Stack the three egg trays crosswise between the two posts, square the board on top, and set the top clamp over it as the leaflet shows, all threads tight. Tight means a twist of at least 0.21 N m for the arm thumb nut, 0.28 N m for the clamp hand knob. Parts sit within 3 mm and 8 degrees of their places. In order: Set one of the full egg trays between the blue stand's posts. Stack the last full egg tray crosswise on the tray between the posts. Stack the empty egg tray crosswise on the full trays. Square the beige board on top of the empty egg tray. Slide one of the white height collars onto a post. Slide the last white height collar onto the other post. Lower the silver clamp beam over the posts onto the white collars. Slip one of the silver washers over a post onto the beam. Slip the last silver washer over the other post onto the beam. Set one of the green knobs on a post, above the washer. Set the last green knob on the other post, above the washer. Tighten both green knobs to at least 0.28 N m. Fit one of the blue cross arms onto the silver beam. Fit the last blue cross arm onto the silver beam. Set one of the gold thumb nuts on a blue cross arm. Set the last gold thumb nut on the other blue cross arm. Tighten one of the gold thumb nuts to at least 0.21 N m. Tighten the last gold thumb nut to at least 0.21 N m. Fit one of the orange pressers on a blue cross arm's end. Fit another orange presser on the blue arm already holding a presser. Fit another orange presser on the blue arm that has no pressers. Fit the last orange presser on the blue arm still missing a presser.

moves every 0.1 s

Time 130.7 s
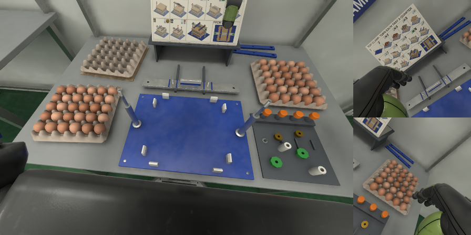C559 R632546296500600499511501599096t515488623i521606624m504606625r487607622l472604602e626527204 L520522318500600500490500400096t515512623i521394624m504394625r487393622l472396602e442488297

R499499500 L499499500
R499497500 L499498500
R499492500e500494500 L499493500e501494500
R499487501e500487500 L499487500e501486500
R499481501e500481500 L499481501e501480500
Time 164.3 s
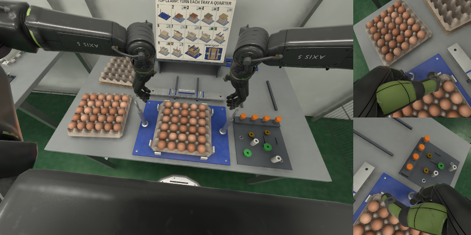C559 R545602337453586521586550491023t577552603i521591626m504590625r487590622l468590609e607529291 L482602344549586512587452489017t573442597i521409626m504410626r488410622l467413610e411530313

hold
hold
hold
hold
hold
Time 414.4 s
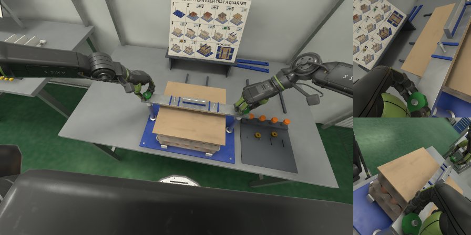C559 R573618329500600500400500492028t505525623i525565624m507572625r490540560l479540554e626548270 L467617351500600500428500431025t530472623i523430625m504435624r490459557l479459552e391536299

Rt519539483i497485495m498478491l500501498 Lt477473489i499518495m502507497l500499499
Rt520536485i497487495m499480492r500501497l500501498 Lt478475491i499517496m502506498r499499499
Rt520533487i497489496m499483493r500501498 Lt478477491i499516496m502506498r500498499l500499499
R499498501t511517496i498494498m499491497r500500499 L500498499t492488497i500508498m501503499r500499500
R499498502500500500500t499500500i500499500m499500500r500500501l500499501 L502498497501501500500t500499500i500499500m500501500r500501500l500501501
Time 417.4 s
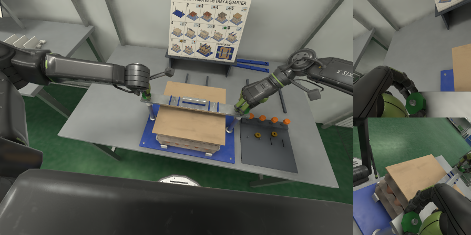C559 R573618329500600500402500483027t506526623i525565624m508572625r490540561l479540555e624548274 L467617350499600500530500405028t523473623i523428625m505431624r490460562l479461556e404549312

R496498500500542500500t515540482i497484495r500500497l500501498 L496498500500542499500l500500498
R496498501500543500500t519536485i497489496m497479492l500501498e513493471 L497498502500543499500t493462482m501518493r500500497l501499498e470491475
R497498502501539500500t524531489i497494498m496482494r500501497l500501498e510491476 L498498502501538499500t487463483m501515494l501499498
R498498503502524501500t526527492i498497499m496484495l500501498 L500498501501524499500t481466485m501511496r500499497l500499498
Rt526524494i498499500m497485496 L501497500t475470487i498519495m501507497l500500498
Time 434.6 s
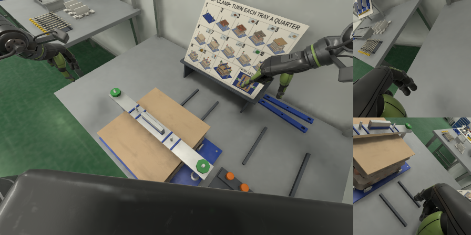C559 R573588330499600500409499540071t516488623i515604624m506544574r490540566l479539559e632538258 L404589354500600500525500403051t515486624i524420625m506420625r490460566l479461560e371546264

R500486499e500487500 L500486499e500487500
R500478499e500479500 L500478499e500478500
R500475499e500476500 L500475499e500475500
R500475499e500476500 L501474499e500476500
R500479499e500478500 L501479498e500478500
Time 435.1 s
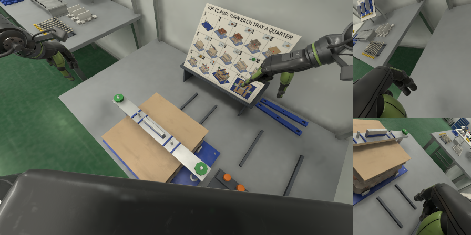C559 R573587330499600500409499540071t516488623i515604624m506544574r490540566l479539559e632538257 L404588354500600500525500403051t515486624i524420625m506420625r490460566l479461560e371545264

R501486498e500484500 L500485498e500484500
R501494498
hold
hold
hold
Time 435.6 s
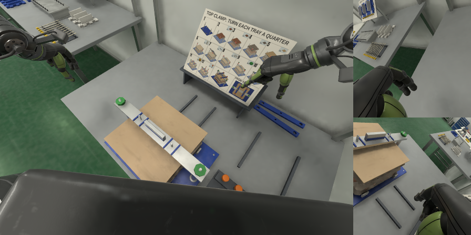C559 R573588330499600500409499540071t516488623i515604624m506544574r490540566l479539559e632538257 L404589354500600500525500403051t515486624i524420625m506420625r490460566l479461560e371546264

hold
hold
hold
hold
hold
hold
hold
hold
hold
hold
hold
hold
hold
hold
hold
hold
hold
hold
hold
hold
hold
hold
hold
hold
hold
hold
hold
R500499499
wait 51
R500496499t499508501i499495501
R500494499500497500500t500516500i500488501
R500496499500482500500t500515499i500488501
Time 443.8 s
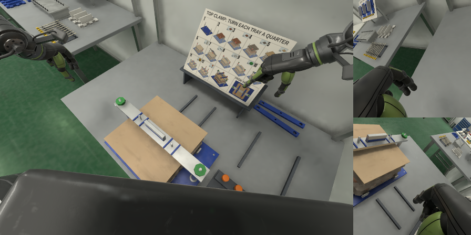C559 R573586330500600500407500536055t515499624i515595626m506544574r490540566l479539559e632538258 L404589354500600500525500403051t515486624i524420625m506420625r490460566l479461560e371546264

R501498499500466500500t500512494i500492499
R500499499500459500500t500511488i500491490
R500499500500458500500t500511485i500489485
R500500499500458500500t500505491i501490484
R500499498500457500500t500502496i500498495
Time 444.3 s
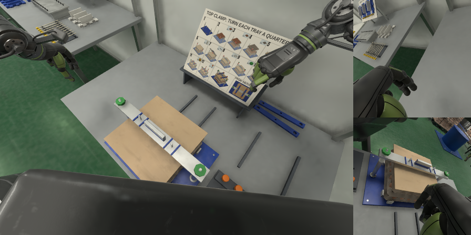C559 R573586329499600500408499461032t516514609i516578610m506544574r490540566l479539559e624538273 L404589354500600500525500403051t515486624i524420625m506420625r490460566l479461560e371546264

R500499498500457499500t500508497i500496502m500500499r500501499l500500499
R500499499500458499500t500503497i500498497m500499500r500501500l500500501e476495530
R500499499500458499500t500507500i501491496m500500499r500500499l500500499
R501499499500458499500t500498499i500501495m500500501r500500501l500500501
R501500499500457500500i500502499e476485520
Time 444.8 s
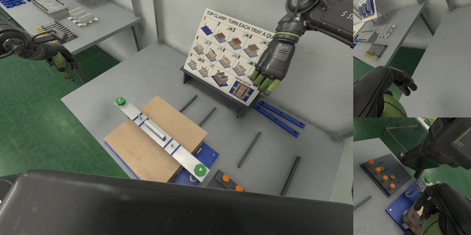C559 R573586329499600500464500407024t516519607i516574608m506544574r490540566l479539559e613536288 L404589354500600500525500403051t515486624i524420625m506420625r490460566l479461560e371546263

R501500500500459500500e476474515
R507502500501471499500e484476507
R515507500502483498500e493484501
R526513501503484498500e501494497
R536519503504478498500e507502495
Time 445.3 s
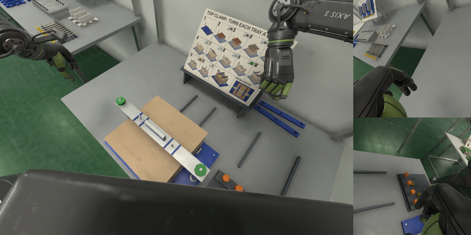C559 R581591330501600504512503401028t516517606i516576608m506544575r490540566l478539560e607527291 L404589354500600500525500403051t515486624i524420625m506420625r490460566l479461560e371546263

R545524505505472498500e512505491
R552527506506468497500
R555529505506466497500
R555530505506465497500
R556530506507465497500
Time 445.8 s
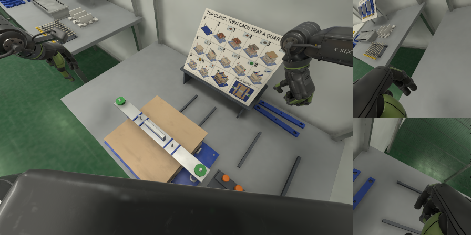C559 R609606334500599515567511426028t516517606i516577608m506544575r490540566l478539560e617531282 L404589354500600500525500403051t515486624i524420625m506420625r490460566l479461560e371546263

R556530506507465497500
R556531506507465497500e527525465
R554531506507465497500e526532462
R553533506507464496500e522527460
R549537506508463496500
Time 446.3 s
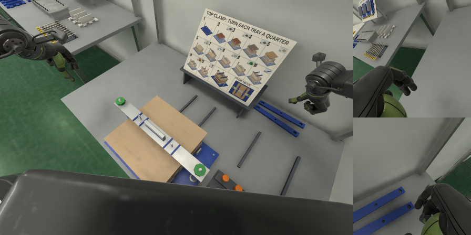C559 R637624338492597523598511486028t516517606i516577608m506544575r490540566l478539560e630544264 L404589354500600500525500403051t515486624i524420625m506420625r490460566l479461560e370546264

R540546505508462497500e511523471 Le500500500
R530553503509461497500
R517557502509463497500
R507559500508465497500
R500554500507469498500e494533505
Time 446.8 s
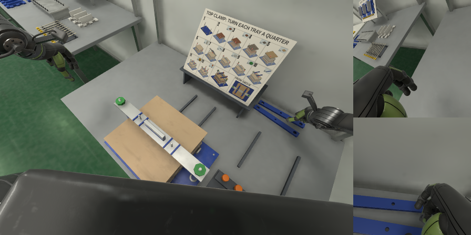C559 R648654340480595526585503553028t516517606i516577608m506544575r490540566l478539560e632556257 L404589354500600500525500403051t515486624i524420625m506420625r490460566l479461560e370546264

R499547499505475499500e493540501
R499534498503486499500
R499521497502495500500
R500508499
hold
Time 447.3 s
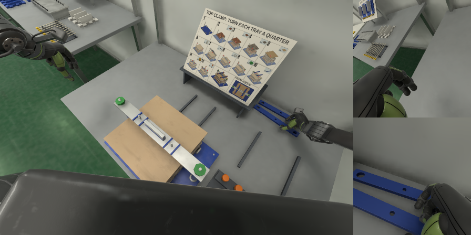C559 R648667340476594525573501568028t516517606i516577608m506544575r490540566l478539560e629569258 L404588354500600500525500403051t515486624i524420625m506420625r490460566l479461560e370546264

hold
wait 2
R500499499 L500499499
R500501500
R501505501
R501509501
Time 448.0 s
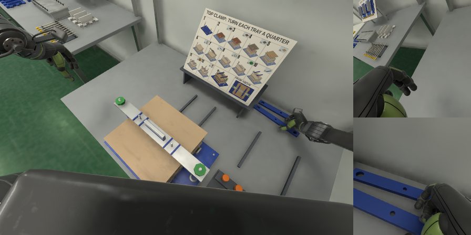C559 R649669340476594525574500568028t516517606i516577608m506544575r490540566l478539560e628571259 L404589354500600500525500403051t515486624i524420625m506420625r490460566l479461560e371545264

R501510500500500499500
R500510499
R500508499
R500506499
hold
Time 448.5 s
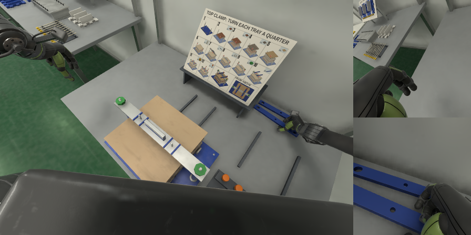C559 R649672341477594525574500568027t516518606i516576607m506544575r490540566l478539560e627575261 L404589354500600500525500403051t515486624i524420625m506420625r490460566l479461560e371545264

hold
hold
hold
R499503500t500504500i500495500
R500502500
R500501500
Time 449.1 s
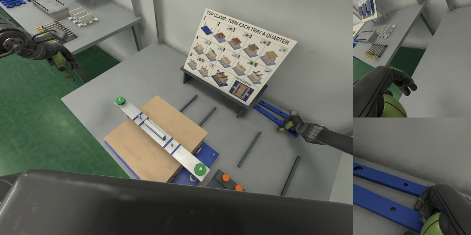C559 R649672340477594525574500568023t517520606i517572607m506544575r490540566l478539560e627575261 L404589354500600500525500403051t515486624i524420625m506420625r490460566l479461560e371545264

Rt500503500i501495500
Rt500503500
Rt500501500i501496500
Rt499497501i500496501
Rt500501500i500498500m500500499l500500499
Rt500506499i501495498m500500497r500500498l501500498
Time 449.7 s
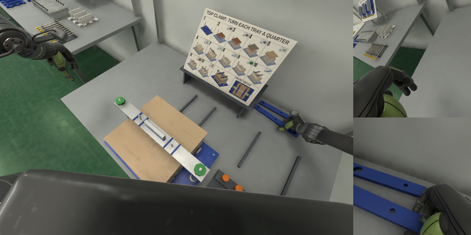C559 R649673340477594525574500568018t517522606i517567608m506544574r490540566l478539560e627575261 L404589354500600500525500403051t515486624i524420625m506420625r490460566l479461560e371545264

Rt500511498i501492496r500500497l501500497
Rt500511498i501491496m500500497
R500499499t501512497i502489496m500500497r500500497l501500497
R500496499m500500497r500500497
R500491500i502488495m500500497l501500498
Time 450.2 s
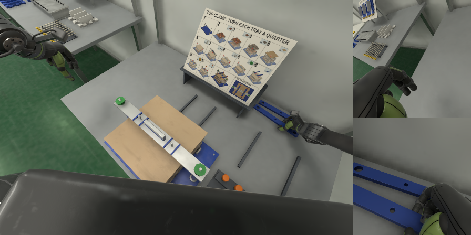C559 R649672340477594525573500568014t518526607i518566608m506544569r490540561l479539555e627574260 L404589354500600500525500403051t515486624i524420625m506420625r490460566l479461560e370545264

R500486499t500509496i501490495m500500497r500500497l500500498e505492493
R500485495t500505498i501493497m500500497l500500498e507494489
R501486483m500500497r500501497l500500498e510494478
R501489471500500501500t499506497m500500497r500501497l500501498e511495466
R502491461t499507497i501491496m500500497e510495458
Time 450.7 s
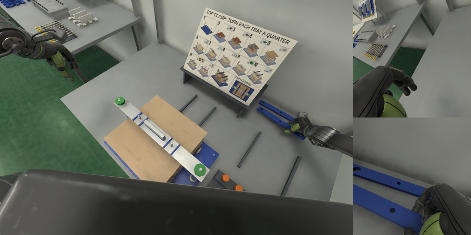C559 R649665332477594525574500568014t518526607i518566608m506544565r490541558l479540552e631571250 L404588354500600500525500403051t515486624i524420625m506420625r490460566l479461560e370545264

R500491459501502501500t500509496i502490495m500501498r500501498e508494459
R490487472501511500500t500510496i502489495l500501499
R479482488501520500500t500511495i502488494m500501499r499501499e502497480
R471478499501526501500r499501499l500501499e499506488
R467475504501531500500e495517497
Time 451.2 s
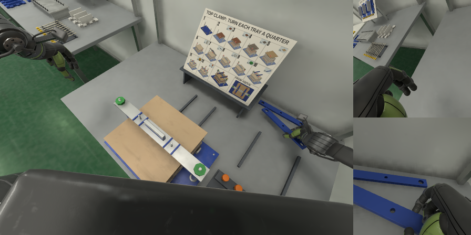C559 R640657323486594532591500541015t518526607i517566608m506545563r490542556l478541551e633569235 L404589354500600500525500403051t515486624i524420625m506420625r490460566l479461560e370545264

R463475506501533500500r500501499e492524509
R462475507501533501500e489528519
R462475508501533501500e484533529
R462476509500534500500e479535537
R461476509500533500500e476528546
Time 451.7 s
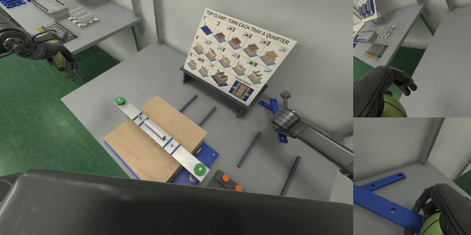C559 R622645326508593535598499480015t518526607i517566608m506545563r490543556l478541551e626585245 L404589354500600500525500403051t515486624i524420625m506420625r490460566l479461560e371545264

R460476509500533500500e475517553
R465478509500529500500e480501553
R473482508500521500500e490480548
R479485506500517500500e497463545
R483486504500516500500e496460541
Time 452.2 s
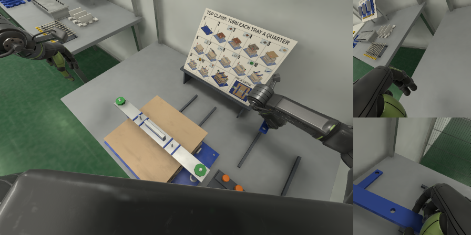C559 R607636330523593529580499440015t518526607i517566608m506545562r490543556l478541551e619581270 L404589354500600500525500403051t515486624i524420625m506420625r490460566l479461560e371545264

R482485504500518500500e490463539
R474481507500524500500e480460545
R467476509500530500500e470459549
R465473510500533499500e466464543
R464472510500534499500e464468537
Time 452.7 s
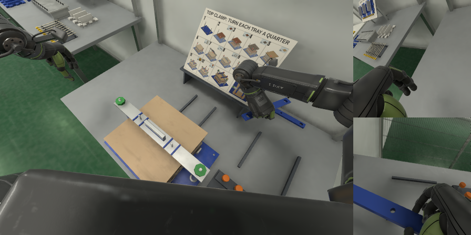C559 R592626333535593514540499408015t518526607i517566608m506545562r490543556l478541551e608562292 L404589354500600500525500403051t515486624i524420625m506420625r490460566l479461560e371545263

R465473510500534499500e464474531
R466473510500533500500e466479525
R466473509501533500500e469480520
R466474509501534499500e470481517
R466475509500534499500e471482514 Le500500501
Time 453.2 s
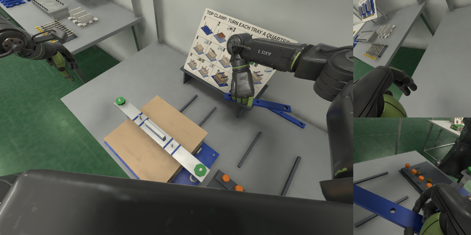C559 R573613337537592490478499402015t518526607i517566608m506545562r490543556l478541551e591550305 L404589354500600500525500403051t515486624i524420625m506420625r490460566l479461560e371545263

R466474509500533500500e474483511
R467475509501532500500e482490507
R468476509501533500500e488494504
R469477508500533500500
R471479508500533499500
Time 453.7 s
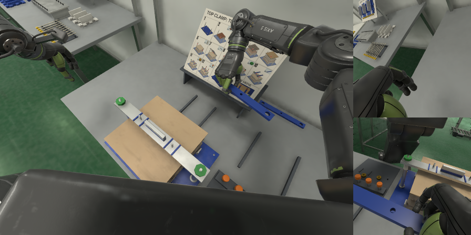C559 R555601342526592470426499433015t518526607i517566608m506545562r490543556l478541551e583545308 L404589354500600500525500403051t515486624i524420625m506420625r490460566l479461560e371546263

R472482507500533499500
R473484506500533500500
R476488505500533500500
R481496504500532500500
R488509503500531500500
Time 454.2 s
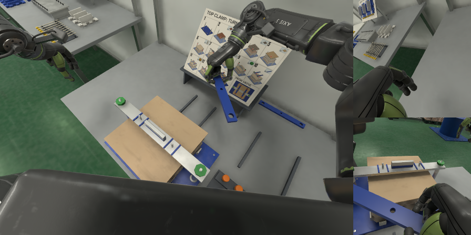C559 R541597345505591459401500487015t518526607i517566608m506545562r490543556l478541551e590542305 L404589354500600500525500403051t515486624i524420625m506420625r490460566l479461560e371546263

R495519501501529500500
R500522500501523500500
R502517499500516500500
R501508499500508500500
R501502499t499511494
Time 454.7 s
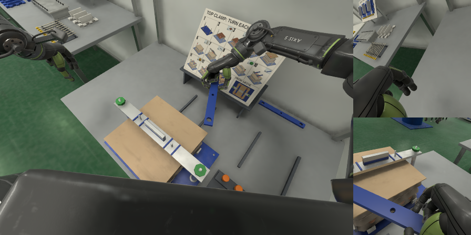C559 R539605346493591460402500518015t518526607i517566608m506545562r490543556l478541551e600545300 L404589354500600500525500403051t515486624i524420625m506420625r490460566l479461560e371546263

hold
hold
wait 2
R502498498
hold
hold
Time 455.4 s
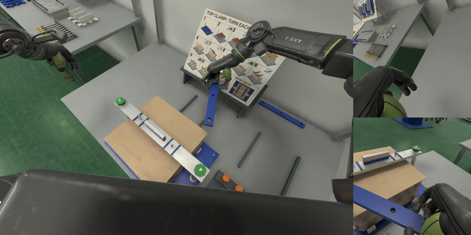C559 R540605346493591460402500518015t518526607i517566608m506545562r490543556l478541551e601545299 L404589354500600500525500403051t515486624i524420625m506420625r490460566l479461560e371546263

R501499499
B499503498
B496509492
B491518484
B487527476
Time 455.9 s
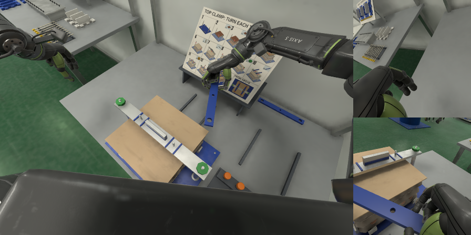C559 R539606345492591460402500518015t518526607i517566608m506545562r490543556l478541551e600545300 L404589353499600500525500403051t515486624i524420625m506420625r490460566l479461560e370546262

B484535470
B482541465
B479547460
B477553454
B476557451
